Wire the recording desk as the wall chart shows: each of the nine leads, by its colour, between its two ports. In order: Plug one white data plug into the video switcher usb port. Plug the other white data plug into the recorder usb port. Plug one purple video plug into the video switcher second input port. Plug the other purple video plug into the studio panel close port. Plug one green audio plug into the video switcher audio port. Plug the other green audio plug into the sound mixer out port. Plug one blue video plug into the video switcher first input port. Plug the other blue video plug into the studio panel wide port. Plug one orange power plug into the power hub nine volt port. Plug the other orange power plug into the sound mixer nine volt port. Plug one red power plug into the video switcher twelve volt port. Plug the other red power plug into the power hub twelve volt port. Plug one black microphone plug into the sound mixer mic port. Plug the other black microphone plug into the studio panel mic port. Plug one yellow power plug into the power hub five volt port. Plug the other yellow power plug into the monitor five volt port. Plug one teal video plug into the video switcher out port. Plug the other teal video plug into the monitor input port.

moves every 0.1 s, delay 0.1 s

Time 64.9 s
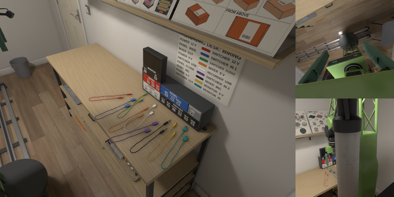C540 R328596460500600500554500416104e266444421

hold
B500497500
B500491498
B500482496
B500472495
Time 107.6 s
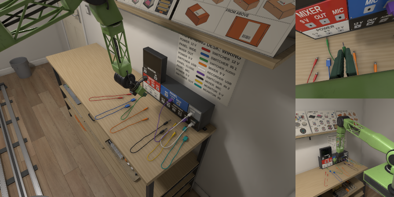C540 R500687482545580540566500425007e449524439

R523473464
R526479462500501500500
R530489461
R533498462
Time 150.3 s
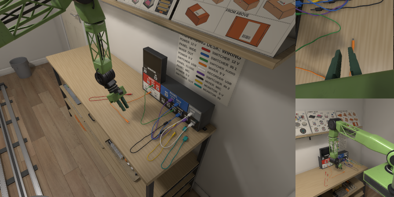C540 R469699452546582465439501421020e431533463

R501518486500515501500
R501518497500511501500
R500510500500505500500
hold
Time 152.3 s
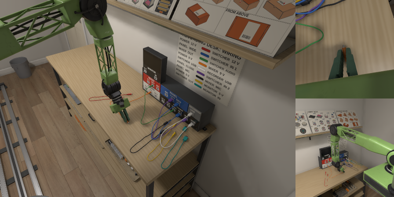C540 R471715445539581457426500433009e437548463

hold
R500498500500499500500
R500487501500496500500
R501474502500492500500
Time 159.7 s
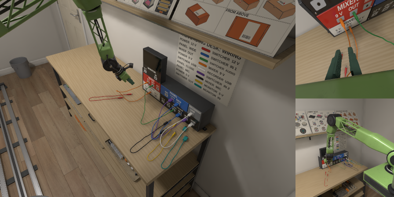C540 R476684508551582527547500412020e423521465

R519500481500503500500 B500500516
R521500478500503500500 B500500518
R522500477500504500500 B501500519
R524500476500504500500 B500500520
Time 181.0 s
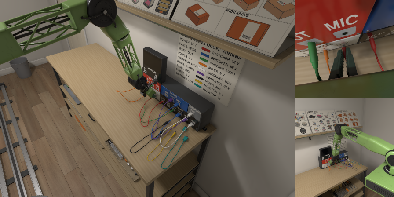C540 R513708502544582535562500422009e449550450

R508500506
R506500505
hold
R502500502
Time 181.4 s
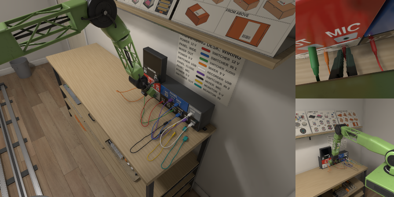C540 R514709502544583535562500422009e449551450

R499500499
hold
hold
R499500499500500500510
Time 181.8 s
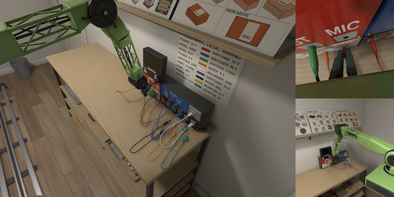C540 R514709502545582536562500422009e449551450

hold
hold
hold
R498498499
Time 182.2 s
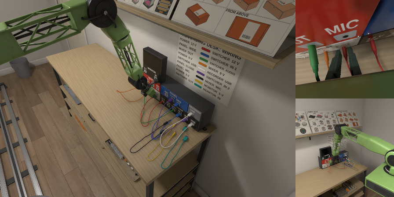C540 R514709502545582536562500422020e449551450

R492490494
R485483489
R476484481
R468491475500499500500
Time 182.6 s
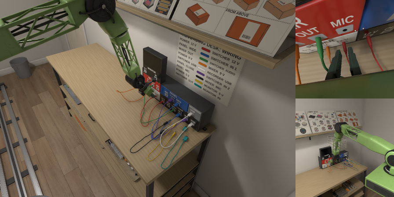C540 R507703497545582536562500422020e448542449

R464496471500498500500
R462499469500498501535
R463501468500498501500
R467501465500497500500
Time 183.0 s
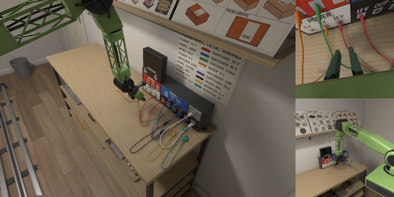C540 R491702483544582538565501424036e448536447

R473502460500497500500
R480502460500497500500
R489502475
R496501492
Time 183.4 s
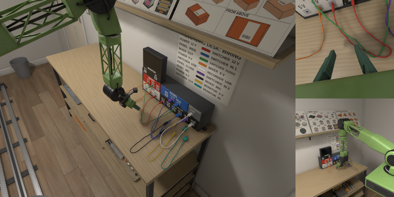C540 R482702468543581540568500426055e452535441

R499501500499500501500
hold
hold
B500500499
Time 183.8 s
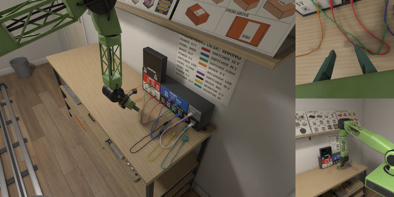C540 R482702468542582539568500426055e452535441

B500500489
B500500472
B500500455
B500500445
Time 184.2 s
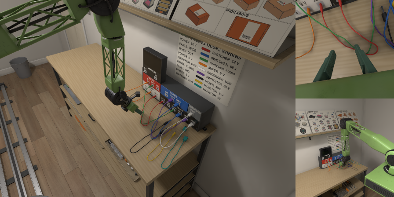C540 R492702453545582535562500421055e460535429

B500500444
B500500451
B500500465
B500500483
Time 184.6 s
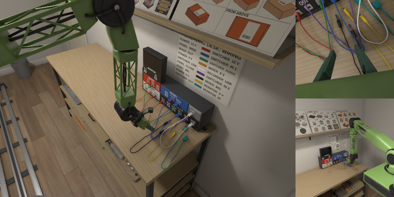C540 R508702424550582529549501413055e473535405

hold
hold
hold
hold
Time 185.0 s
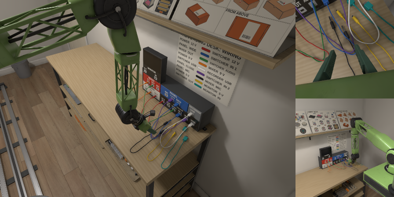C540 R508702424550582528549500413055e473535404

R494505493500494500500
R487510485500488500500
R485513481500485500500
R485513482500484500500
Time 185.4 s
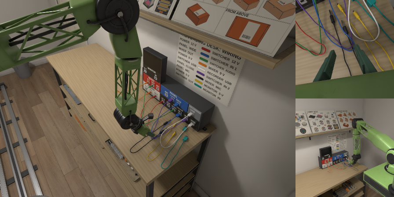C540 R504706418545582535561500421055e477538397

R485512483500485500500
R486511484500488500500
R492511490501493500500
R498511498
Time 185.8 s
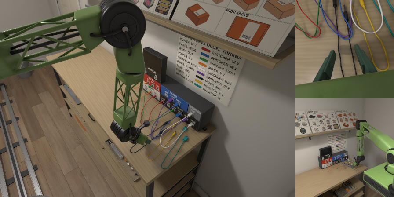C540 R499711412539582543574500433055e482544387

R500508500
R500504500500500500480
R501502500
R501503501500500500460
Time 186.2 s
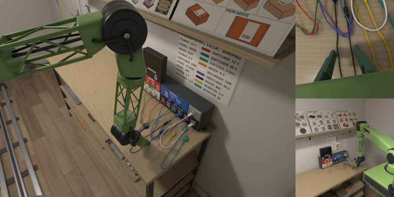C540 R499713412539581543575500433041e482546387

R501503502500500500460
R502503502
hold
hold
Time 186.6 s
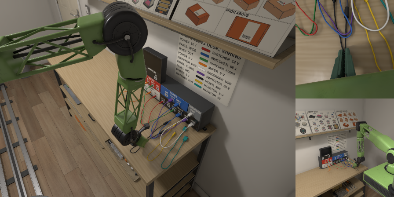C540 R499715413539582543575500433003e482548387

hold
R500500500
hold
hold
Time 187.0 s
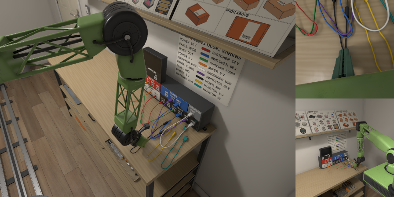C540 R499715413539581543575500433001e482548387

hold
R499500501
R493499504499503500500
R486497508499507500500
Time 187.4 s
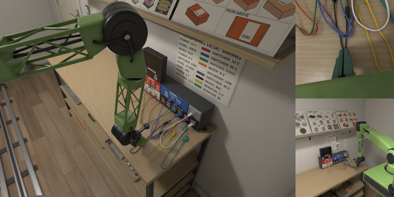C540 R498714413539582542573500432001e482547389

R481496511500510500500
R478498513500512500500
R474500515500514500500
R470500517500516500500
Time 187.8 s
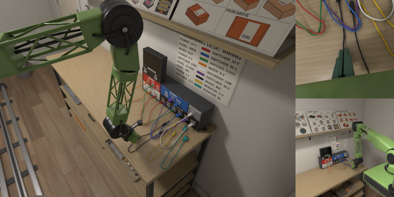C540 R488713419546582534560500420001e477547404

R469500516500518500500
R470501515500518500500
R471501515499518500500
R471500516499518500500
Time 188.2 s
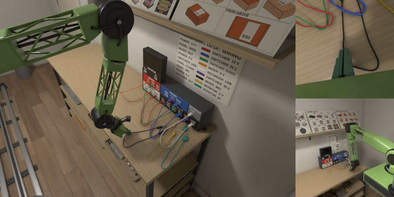C540 R475714425553582521536500407001e466550427

R470500516500517500500
R470501515500518500500
R470501515499518500500
R468501516499518500500
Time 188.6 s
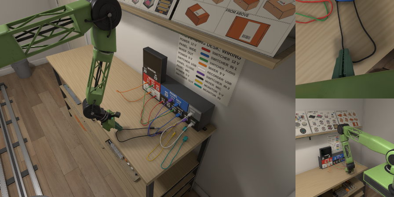C540 R461714432557582506509500400001e450551449

R467501517500518500500
R466501517500517500500
R469501515499514500500
R475501513499511500522
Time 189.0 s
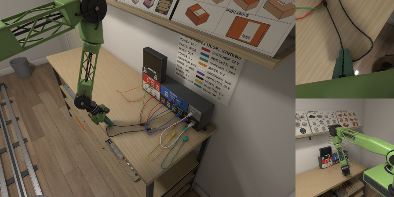C540 R446714439557582491484500401001e432551468

R486500508500507500500
hold
hold
R501498499
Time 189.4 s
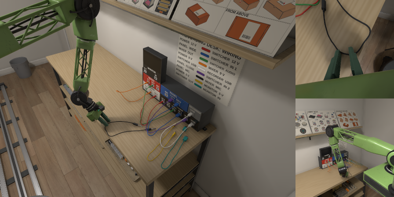C540 R443714441556582488478500402023e427551472

R505487499
R513477497
R529479493
R544489489
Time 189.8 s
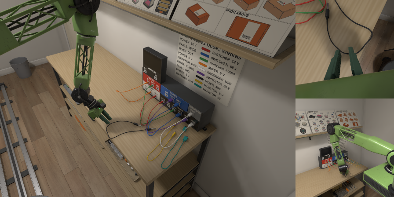C540 R449707439556582488479500402023e431542466

R552494488
R552495487
R551495488
R551496488500500500500
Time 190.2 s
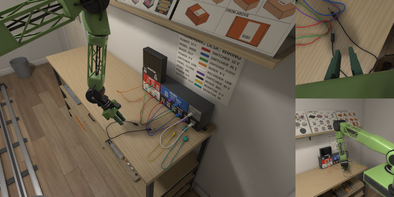C540 R473704434556582488478500402023e446537450

R543496490
R532497492
R517498496
hold
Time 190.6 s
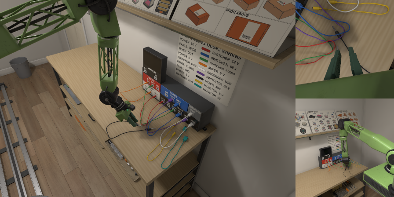C540 R487703431556582487478500402023e453535440

hold
hold
hold
hold
hold
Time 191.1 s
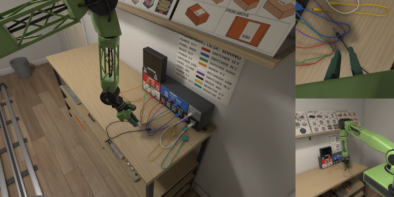C540 R487703431556582488478500402023e453535440

R499500501
hold
hold
hold
R498503510500507500500
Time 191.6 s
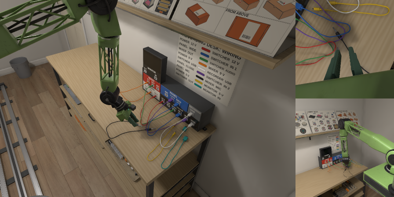C540 R487703431556582488478500402023e453535440

R496506519500513500500
R494507524500514500500
R494505520500513500500
R497502512500508500500
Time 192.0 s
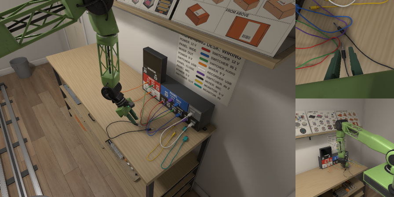C540 R485706440553582477459500409023e446538450

R499501505500503500500
hold
hold
R501506499
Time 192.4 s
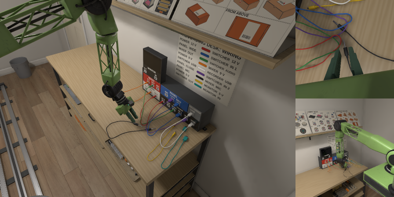C540 R484706441552582475457500410023e445539451

R502511498
R503514498
R502513499
R501512499
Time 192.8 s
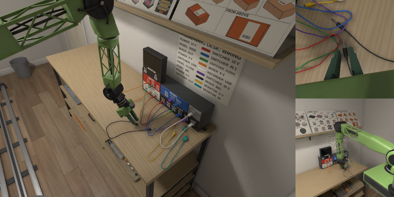C540 R485711440552582475457500410023e447544451

R501511500
R500507500
R500504500
hold
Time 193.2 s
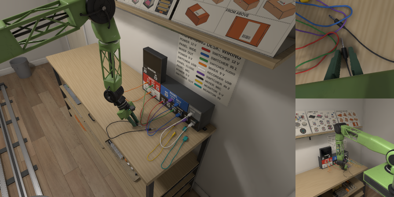C540 R486715440552582475457500410023e448547451

hold
hold
R500500500500500500477
hold
hold
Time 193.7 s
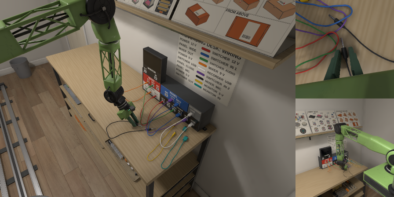C540 R486715440552582475457500410022e448547451

hold
hold
hold
R497495502
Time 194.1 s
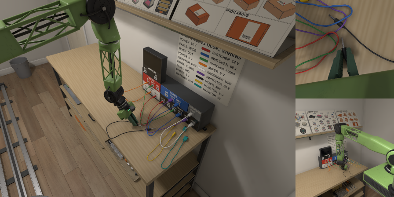C540 R486715440552582475457500410012e448547451

R492486504
R491477505500496500500
R496470505499489500500
R504470510500485500500
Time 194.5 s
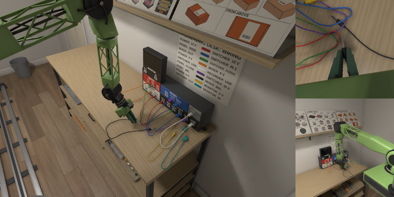C540 R483707442553582478462500408012e444538452

R509476519500483500500
R511484527500482500500
R511488531500482500500
R511491530500483500500
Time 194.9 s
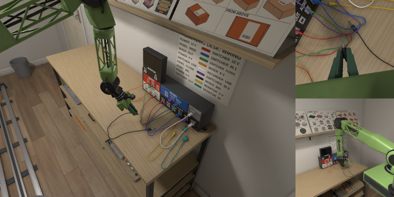C540 R486698451557582492487500401012e443530450

R511493530500482500500
R512494530501482500500
R511494529501483500500
R511494530500482500500
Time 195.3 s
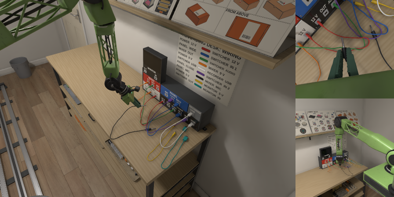C540 R491694465557582508514499401012e443528449

R512494530500482500500
R513494529501482501500
R514494530501482501500
R517496529501482500500
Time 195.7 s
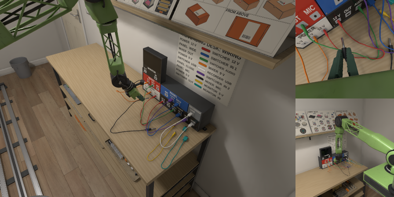C540 R496692478552582523541499409012e444527447

R520498528500482500500
R522499525500485500500
R522499521501490500500
R516499515501494500500
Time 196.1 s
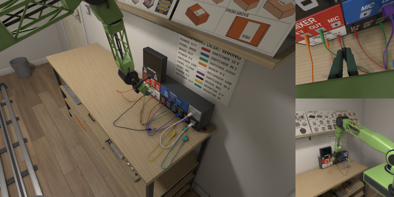C540 R505691490546582534561499421012e448530444

R507500507
hold
hold
hold
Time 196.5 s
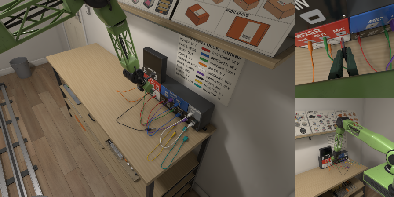C540 R508691493544582537564500423012e448531444

R503500502
R506501505500501500500
R510501509
R514500512
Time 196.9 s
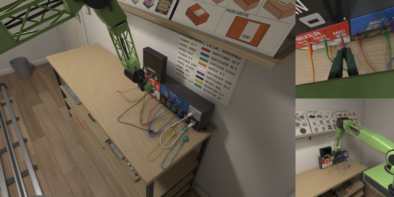C540 R511691495545582536563500423012e448532445

R515499512
R515500511
R512499509
R511499509
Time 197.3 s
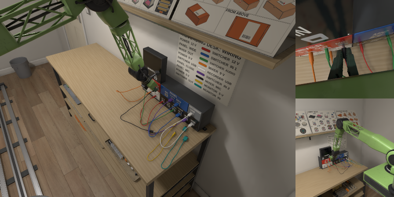C540 R516691499543583535563500423012e449535445

hold
hold
R501499500
R498499498
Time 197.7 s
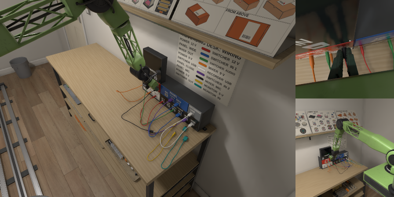C540 R516691500544583536563500423012e449535445

hold
R497499498
hold
hold
R497499498500500500511
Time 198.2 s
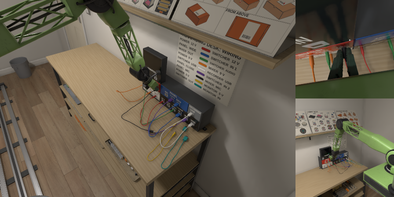C540 R516691500545582536563500423012e449535445

hold
hold
hold
R498496496
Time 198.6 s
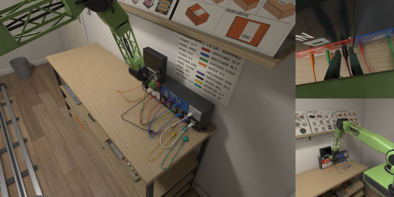C540 R516691499545582536563500423023e449535445

R492487489
R488485478500504500500
R487493466500510500500
R488503459500514500500
